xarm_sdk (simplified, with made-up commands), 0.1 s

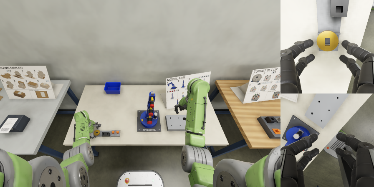R 467 -274 299, -1 0 -100, -78 -63 0, 38, tips 18 -27 146, 18 27 147, -18 26 147, -18 -27 146. L 450 370 32, -1 -1 -100, -100 1 1, 58, tips 18 37 146, 18 -37 147, -18 -37 147, -18 37 147. Base. Head 0 52. Camera 108 0 973, 61 0 -79, -1 -100 0
right.set_servo_cartesian([466.7, -273.5, 299.4, 179.7, 0.4, -51.3])
right.set_gripper_position(257)
right.move_thumb(18.2, -27.3, 146.5)
right.move_index(18.4, 26.9, 147.0)
right.move_middle(-18.4, 26.4, 146.8)
right.move_ring(-18.4, -26.7, 146.5)
left.set_servo_cartesian([449.5, 369.7, 31.9, 179.6, -0.3, -90.7])
left.set_gripper_position(390)
left.move_thumb(18.4, 37.2, 146.3)
left.move_index(18.4, -36.7, 146.6)
left.move_middle(-18.4, -36.7, 146.6)
left.move_ring(-18.4, 36.8, 146.6)
base.move(0.0, 0.0, 0.0)
head.move(-0.4, 52.1)

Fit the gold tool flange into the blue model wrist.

right.set_servo_cartesian([466.6, -273.5, 299.5, 179.7, 0.4, -51.3])
right.set_gripper_position(259)
right.move_thumb(18.2, -27.2, 146.0)
right.move_index(18.4, 27.7, 147.0)
right.move_middle(-18.4, 26.7, 146.8)
right.move_ring(-18.4, -26.5, 147.0)
left.set_servo_cartesian([449.6, 369.6, 24.2, 179.9, 0.0, -90.7])
left.set_gripper_position(393)
left.move_thumb(18.4, 37.3, 146.4)
left.move_index(18.4, -36.9, 146.7)
left.move_middle(-18.4, -36.9, 146.7)
left.move_ring(-18.4, 37.1, 146.7)
base.move(0.0, 0.1, 0.0)
